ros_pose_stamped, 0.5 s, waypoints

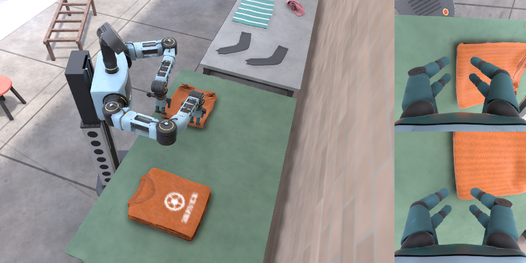R 492 -65 91, 10 20 -97, 41 88 22, 36, tips 18 -26 131, 19 26 131, -19 26 131, -19 -25 131. L 301 25 91, 10 20 -97, 41 88 23, 35, tips 18 26 131, 19 -26 131, -19 -26 131, -19 26 131. Base. Camera 333 -1223 1366, 9 64 -76, 100 -9 4
right_pose: {position: {x: 0.4921, y: -0.0648, z: 0.0914}, orientation: {x: 0.215, y: 0.970, z: 0.109, w: 0.025}}
right_gripper: {position: 0.0362}
right_thumb: {thumb_x: 0.0185, thumb_y: -0.0263, thumb_z: 0.1314}
right_index: {index_x: 0.0186, index_y: 0.0261, index_z: 0.1313}
right_middle: {middle_x: -0.0186, middle_y: 0.0257, middle_z: 0.1311}
right_ring: {ring_x: -0.0186, ring_y: -0.0255, ring_z: 0.1308}
left_pose: {position: {x: 0.3012, y: 0.0249, z: 0.0909}, orientation: {x: 0.217, y: 0.970, z: 0.111, w: 0.025}}
left_gripper: {position: 0.0351}
left_thumb: {thumb_x: 0.0182, thumb_y: 0.0257, thumb_z: 0.1314}
left_index: {index_x: 0.0186, index_y: -0.0256, index_z: 0.1308}
left_middle: {middle_x: -0.0186, middle_y: -0.0255, middle_z: 0.1307}
left_ring: {ring_x: -0.0186, ring_y: 0.0258, ring_z: 0.1311}
base: {forward: 0.0000, left: 0.0000, turn_left: 0.000}

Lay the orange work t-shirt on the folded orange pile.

right_pose: {position: {x: 0.4965, y: -0.0482, z: 0.0220}, orientation: {x: 0.219, y: 0.969, z: 0.110, w: 0.025}}
right_gripper: {position: 0.0366}
right_thumb: {thumb_x: 0.0185, thumb_y: -0.0264, thumb_z: 0.1316}
right_index: {index_x: 0.0186, index_y: 0.0264, index_z: 0.1314}
right_middle: {middle_x: -0.0186, middle_y: 0.0261, middle_z: 0.1312}
right_ring: {ring_x: -0.0186, ring_y: -0.0265, ring_z: 0.1311}
left_pose: {position: {x: 0.3078, y: 0.0411, z: 0.0209}, orientation: {x: 0.219, y: 0.969, z: 0.109, w: 0.022}}
left_gripper: {position: 0.0356}
left_thumb: {thumb_x: 0.0182, thumb_y: 0.0259, thumb_z: 0.1314}
left_index: {index_x: 0.0186, index_y: -0.0260, index_z: 0.1309}
left_middle: {middle_x: -0.0186, middle_y: -0.0259, middle_z: 0.1308}
left_ring: {ring_x: -0.0186, ring_y: 0.0259, ring_z: 0.1312}
